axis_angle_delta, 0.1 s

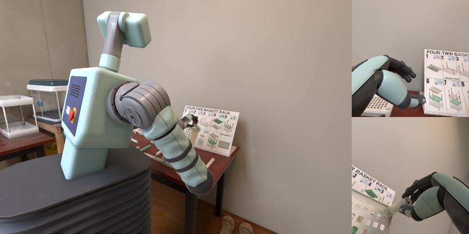R 529 -13 857, 84 15 -53, 54 -16 82, 9, tips 12 28 104, 21 50 105, 4 49 105. L 501 330 778, 75 -51 -42, -66 -60 -46, 37, tips 12 -15 105, 20 -63 106, 6 -64 106. Base. Camera -116 -624 1109, 63 74 -24, 77 -64 2

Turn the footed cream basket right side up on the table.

right position: -2.9 -0.5 1.2; rotation: 0.15 -0.99 0.00 9.3; gripper: 0.0; thumb: 0.2 1.9 -0.8; index: -0.2 -1.0 -0.4; middle: 0.0 -1.0 -0.5
left position: 0.0 0.0 0.0; gripper: 3.7; thumb: 0.0 0.0 0.0
